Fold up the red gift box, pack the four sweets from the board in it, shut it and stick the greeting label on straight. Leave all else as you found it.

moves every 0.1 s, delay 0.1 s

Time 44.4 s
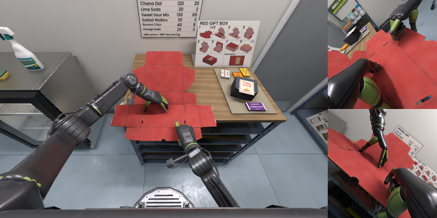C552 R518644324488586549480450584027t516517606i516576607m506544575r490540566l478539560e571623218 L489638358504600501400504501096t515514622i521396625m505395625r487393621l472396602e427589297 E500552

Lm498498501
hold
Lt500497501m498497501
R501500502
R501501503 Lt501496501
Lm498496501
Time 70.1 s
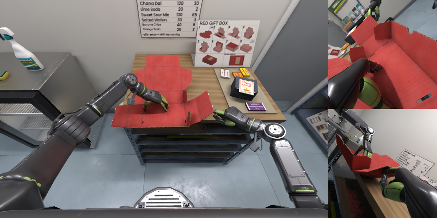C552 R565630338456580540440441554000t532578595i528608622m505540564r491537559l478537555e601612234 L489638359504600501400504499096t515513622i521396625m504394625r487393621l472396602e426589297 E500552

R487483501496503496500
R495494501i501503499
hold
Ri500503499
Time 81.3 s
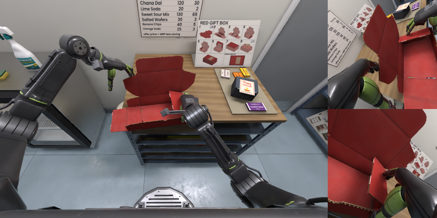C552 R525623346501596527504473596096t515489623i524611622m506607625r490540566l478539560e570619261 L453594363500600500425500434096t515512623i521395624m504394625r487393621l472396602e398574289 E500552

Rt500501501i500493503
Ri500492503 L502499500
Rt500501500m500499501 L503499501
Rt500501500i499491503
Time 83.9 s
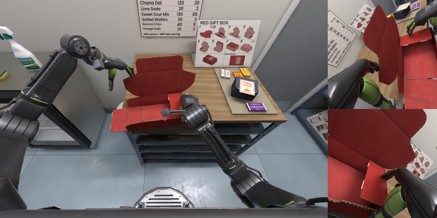C552 R525623346501596527504473596096t515491623i523601626m507606626r490540566l478539560e570619261 L453594363500600500425500434096t515512623i521395624m504394625r487393621l472396602e399574289 E500552

hold
hold
hold
Li500498499
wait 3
Ri500491502
Li501496499
hold
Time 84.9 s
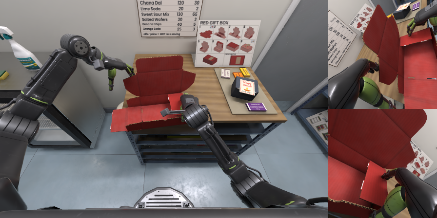C552 R525623346501596527504473596096t515491623i523601626m507606626r490540566l478539560e570619261 L453594363500600500425500434096t515512623i521396625m504394625r487393621l472396602e399574289 E500552

hold
Li500501500
hold
hold
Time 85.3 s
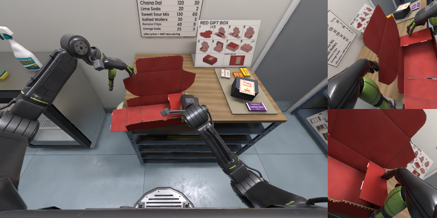C552 R525624346501596527504473596096t515491623i524600626m507606626r490540566l478539560e571619261 L453594363500600500425500434096t515512623i521393624m504394625r487393621l472396602e399574289 E500552

hold
hold
hold
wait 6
Ri499492502
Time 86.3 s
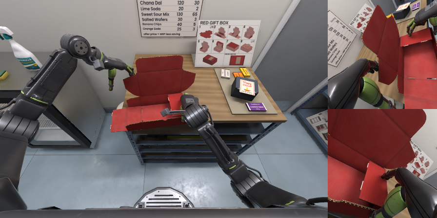C552 R525624346501596527504473596096t515491623i524600626m507606626r490540566l478539560e570619261 L453594363500600500425500434096t515512623i521394624m504394625r487393621l472396602e399574289 E500552

hold
hold
hold
Rt501501500i499493501
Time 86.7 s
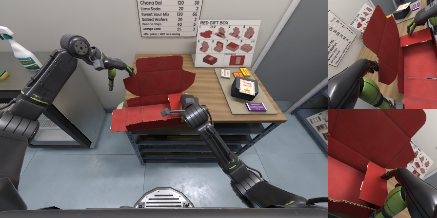C552 R525624346501596527504473596096t515491623i523600626m507606626r490540566l478539560e570619261 L453594363500600500425500434096t515512623i521394624m504394625r487393621l472396602e399574289 E500552

Ri499494501
Ri500495501
Rt500502501i500495501
hold
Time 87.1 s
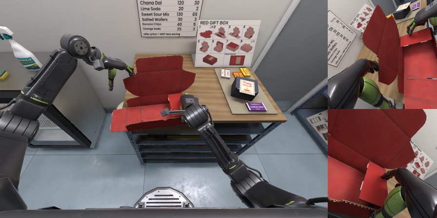C552 R525624346501596527504473596096t516491623i523600626m507606626r490540566l478539560e570619261 L453594363500600500425500434096t515512623i521394624m504394625r487393621l472396602e399574289 E500552

hold
Rt501501500
hold
Rm499500499
Rt500501500i500494501
hold
Rt500501500i499493501
Ri499492502
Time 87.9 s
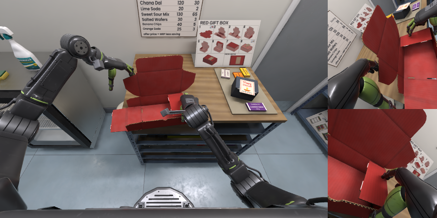C552 R525624346501596527504473596096t516491623i523600626m506606625r490540566l478539560e571619261 L453594363500600500425500434096t515512623i521394624m504394625r487393621l472396602e399574289 E500552

Ri499491503
Ri499490502
Ri500492501
Ri500494501
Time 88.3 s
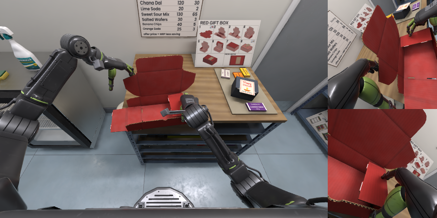C552 R525624346501596527504473596096t515491623i523598627m506607625r490540566l478539560e571619261 L453594363500600500425500434096t515512623i521394624m504394625r487393621l472396602e399574289 E500552

hold
hold
hold
Ri500496501
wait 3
Ri499497501
L500493500
Ri500497500 L498473503i500502500
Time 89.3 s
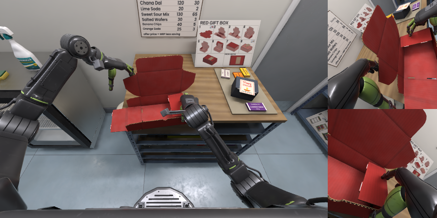C552 R525624346501596527504473596096t516492623i523598627m506607625r490540566l478539560e570619261 L453594363500600500425500434096t515512623i521394624m504394625r487393621l472396602e399574289 E500552

Ri500499500 L499460500500502500500i500501501
R501501499i500500499 L504470481500505499500i500499500
L509487463500509499500
L513501456500511500500
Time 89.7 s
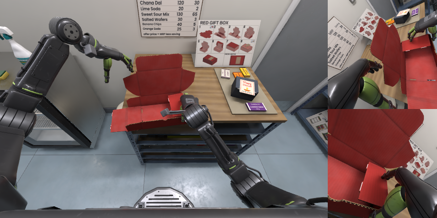C552 R525624346501596527504473596096t516492623i523599626m506607625r490540566l478539560e570619261 L453582360500600500423500437096t515512623i521394624m504394625r487393621l472396602e398569291 E500552

L519510461500512500500e491509488
Ri501497501 L526521477500513499500
Ri501496502 L533530492500514499500
Ri501494502 L537536501499514500500i500497499
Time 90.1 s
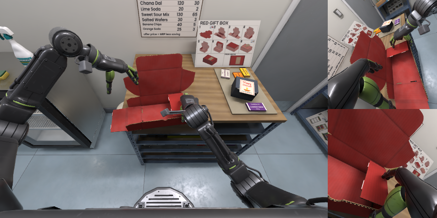C552 R525624346501596526504473596096t516492623i523601625m506607625r490540566l478539560e571619261 L461587346501600501413501452096t515512623i521397625m504394625r487393621l472396602e395574287 E500552

Ri500493502 L538538506500514500500
Ri500495501 L538539508500514500500
L536540507500514500500
L531541506501512499500
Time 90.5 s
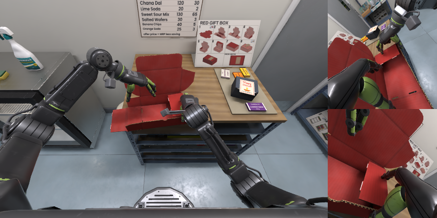C552 R525624346501596527504473596096t516491623i523599626m506607625r490540566l478539560e570619261 L477604348501600500404501472096t515512623i521395624m504394625r487393621l472396602e407581291 E500552

Ri500497501 L524543504501508499500
L513548501501504500500
L504549500
Ri500497500 L500544499
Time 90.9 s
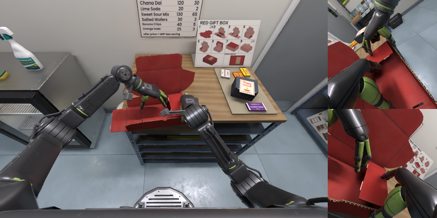C552 R524624346501596527504473596096t516491623i524599626m506607625r490540566l478539560e570619261 L487624350501600500401501485096t515512623i521395624m504394625r487393621l472396602e417589292 E500552

Ri500498500 L500534499
Ri500499500 L500525499
L500515499
Ri499498501 L499514497
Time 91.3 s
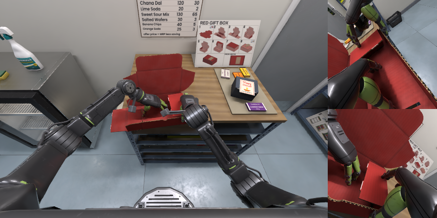C552 R525624346501596527504473596096t516492623i524600626m506607625r490540566l478539560e570619261 L488638351503600501401503485096t515513623i521395624m505394624r487393621l472396602e419594290 E500552

Rt499497500 L498514498
Rt499496500 L498514498498501502500m499498502
Ri500497500
Ri500498500 Lt500497501
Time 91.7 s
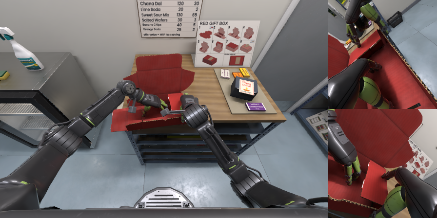C552 R525624347501596527504473596096t515489623i523601626m506607625r490540566l478539560e570619262 L488638352504600502401504485096t515514622i521395624m505395624r487393621l472396602e420595290 E500552

Ri500499500 Lt500496501
Lm499497501
R501501501499497500500i500497501
R504501502499490500500 Lt500495502m498497501
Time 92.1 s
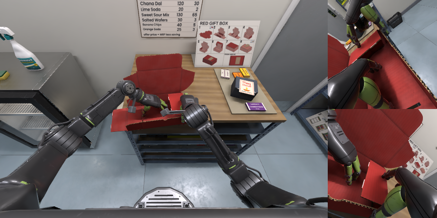C552 R525624347501596527504473596096t515488623i523602625m506607625r490540566l478539560e570619262 L488638352504600502401504485096t515514622i521395624m504395625r487393621l472396602e420595290 E500552

R506500503498485500500i501496501 Lm498497501
R506500503498483500500 Lt500494502m498496501
R505500503499483500500
R505499503499484500500
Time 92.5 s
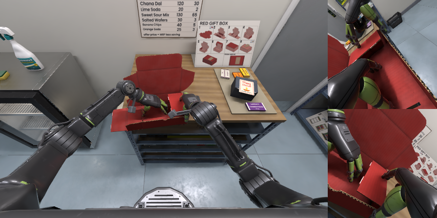C552 R526623347497597525486475596096t515488623i523601626m506607625r490540566l478539560e578617263 L488638352504600502401504486096t515514622i521395624m504395625r487393621l472396602e419595290 E500552

R505499502498484499500i501497501 Lt500494502
R506499502497483499500i501497501
R506499502496483499500 Lt500494502m498495501
R506499502495483498500i501496501 Lt500494502
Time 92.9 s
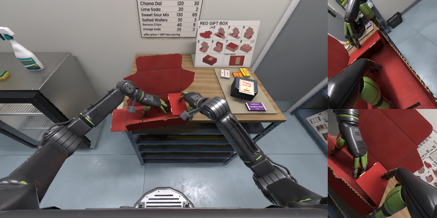C552 R528623348492597522462477590096t515488623i523601626m506607625r490540566l478539560e588612265 L488638352504600502401504486096t515513623i521395624m504394625r487393621l472396602e419595290 E500552

R506499502495483498500
R506499502496483498500 Lt500494502
R505499502497483498500m501500501 L499515498
R505500502497484498500
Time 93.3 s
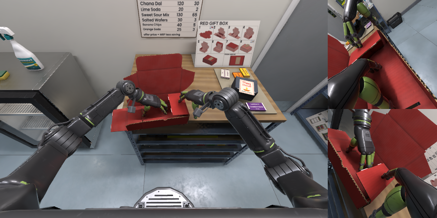C552 R531622348491599514440484578096t515488623i524600626m506607625r490540566l478539560e595605269 L488638352504600502401504486096t515513623i521395624m504394626r487393621l472396602e419595290 E500552

R504501503497485497500i501498500 Lm498495500
R504501503497485497500 Lt500493502
R504501503498484498500m500499500 Lm498494500
R504502503498484498500
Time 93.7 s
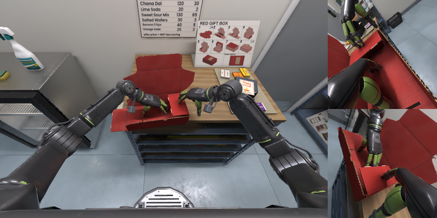C552 R533622349492599508422489562096t515488623i524599626m506607625r490540566l478539560e598600274 L488638352504600502401504486096t515513623i521395624m504394626r487393621l472396602e419595290 E500552

R503502503498484497500i499498501
R502502504498483497500i499497501
R502503504498483497500m501498500 Lt499493502
R501503504498484497500m501498500
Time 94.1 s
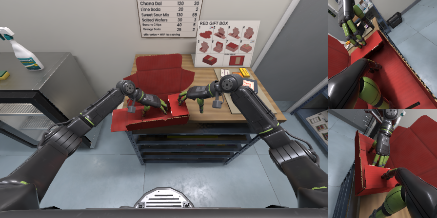C552 R534622350493600504409492541096t515488623i523599626m506607625r490540566l478539560e597596280 L488638352504600502401504486096t515513623i521395624m504394625r487393621l472396602e419595290 E500552

R501504504498484496500
R501504504499484496500m500498500
R501504504499483497500
R502505504499483497500
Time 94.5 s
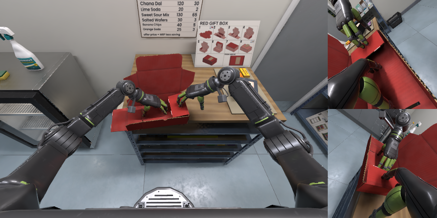C552 R535622351497600502402496518096t515488623i523599626m506606625r490540566l478539560e593593286 L488638352504600502401504486096t515512623i521395624m504394625r487393621l472396602e419595290 E500552

R501504503499487496500 Lm498494500
R501504501499493497500m500500501
Ri501496501
Rm500501501
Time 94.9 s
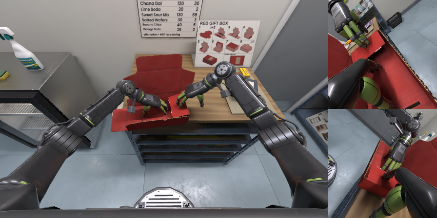C552 R535623352499600501400499499096t515488623i522599626m506605625r490540566l478539560e590590291 L488638352504600502401504486096t515512623i521395624m504394625r487393621l472396602e419595290 E500552

Ri502496501
R499504500t500510502i501488501m500490500
R493505499500498499500t500511501i501489500m500488499
R488506498500496499500t500514500m500490499
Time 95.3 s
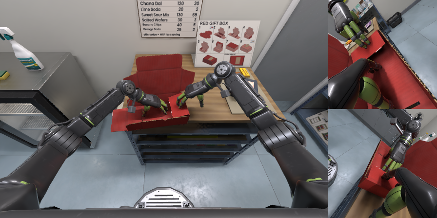C552 R534623352499600500400499499095t515490624i523597626m506604626r490540566l478539560e589590291 L488638352504600502401504486096t515512623i521395624m504394625r487393621l472396602e419595290 E500552

R487507497499495500500t500510500i501492499m500488500
R486507497499495499500t500512500i501491499m500488500
R487506498500496498500t500513500i501489500m500488500
R489506498501496494500t500511500i500488500m500488500 Lm497494499
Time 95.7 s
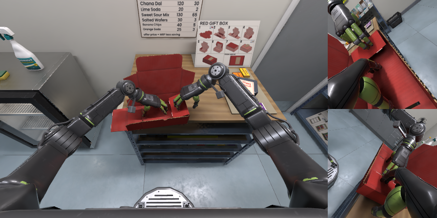C552 R528624351498600500400498492065t515507625i523585625m506588625r490540566l478539560e586590292 L488638352504600502401504486096t515512623i521395624m504394625r487393621l472396602e419595290 E500552

R493507498502497489500t500510500i500490500m500489501
R496506498504498488500t500508500i500495500m500494500
R500506499507498491500t500502500i500499500m501499500 Lm498497500
R503506500510498496500t500502499i500498499m501498499
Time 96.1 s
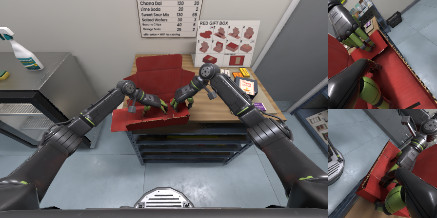C552 R525627350510599504401511487039t515519625i524573625m506575625r490540566l478539560e582590294 L488638352503600502401503486096t515513623i521395624m503391624r487393621l472396602e420594290 E500552

R506506501514498501500t501505499i500496500m500497500r500501498l501500499 Lm499499501
R507506502516498505500i500496500l501500498
R508505502517498507500m500498500r500501498 Lm499500502
R508505503517498508500t500504499i499494499m500496499r500500498l500500498
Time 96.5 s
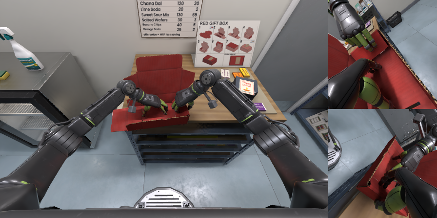C552 R527629351510597523402513486034t516523624i524572625m506572625r490541565l479539559e588593289 L488638352503600502401503486096t515513623i521395624m503391624r487393621l472396602e420594290 E500552

R499499501496501498500 L501500501500500500500t499492502m499501502
Rt500503500
Rt500502500i500496500m500498500r500500499 Lm501502501
Rt500506499m500498500 Lt499496501m501502500
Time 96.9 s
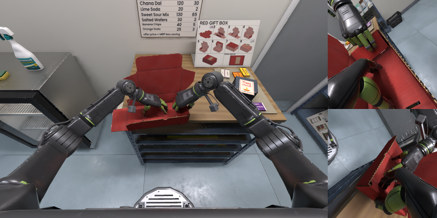C552 R526629351509596525402513486030t516524624i523569625m506569624r490540563l479539557e589593287 L488638352503600502401504486096t516510624i521395624m502391626r487393621l472396602e419594290 E500552

Rt500508499i500495500m500497500r500501499l500501499 Lt497496501
Rt500509499i500494499m500497500r500501498l500501498 L499503496t497497501m501503500
R500499498498500500500t500510498i499493498m500496499r500501497 L496509494499500501500m501503500
R501499497499500500500l501501498 L495514492498500501500t499498500m501503499
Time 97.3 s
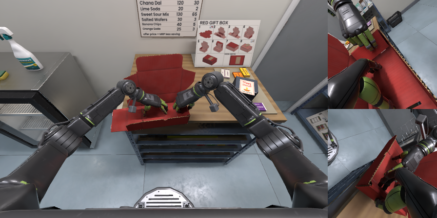C552 R527629350509596526402513486026t516526624i524568626m506566624r490541562l478540556e589593287 L488638351503600502401503485096t515510624i521395624m503392626r487393621l472396602e419594289 E500552

R502500498506499503500t501506499i500496500m500499500r500501497l501501498 L495515492m502504500
R505503500514498506500t501503499i500498500 Lt502499500
R506504501517498507500t501501500m500501501r500500499 L494514495m503505501
R506505502516499507500t501499501r500500501l500499501 Lt504499501
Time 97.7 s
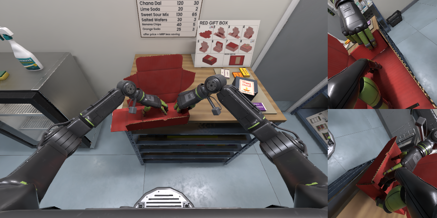C552 R528629350503594534401509485021t515529623i524566626m506564624r490542558l479541553e592596283 L488638351502600502401502485096t511510623i521395624m502391624r487393621l472396602e418595289 E500552

R504504503510499504500t500497501m500501501r500499503l500499502 Lt505499501m503506502
R502502502t499493501i500505500m500506501r500498508l501498507 Lt506499501m503506502
R499500500500500500500m500506500l500499506 L499500500500500500500t507499500
Ri500504500r500500504l500499504 Lt508500500m503507502
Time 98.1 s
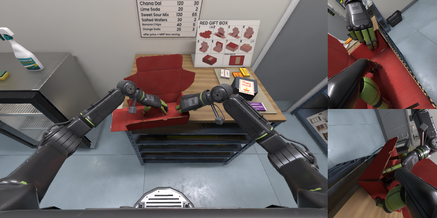C552 R529630351496588548401504485026t516527624i524569626m506567625r490540562l479540556e596599277 L488638351502600502401502485096t511510623i521395624m503392624r487393621l472396602e419595290 E500552

Rt500499500m500501500 Lm502507502
L498501497m500505502
Ri500498500
R500499499 Lt501499500
